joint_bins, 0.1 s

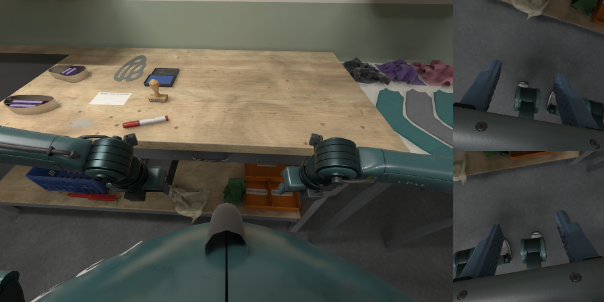R joints 64 56 -85 134 -127 85 78, 355 -185 592, 26 1 -97, 2 -100 0, 60. L joints 100 53 -125 135 59 -67 -90, 353 198 595, 26 1 -97, 0 -100 -1, 60. Torso joints 364. Base. Head 0 49. Camera 107 0 1042, 65 0 -76, 0 -100 0

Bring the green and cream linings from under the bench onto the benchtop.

128 128 127 128 128 127 128 139 128 127 127 127 127 129 128 139 121 128 128 128 128 128
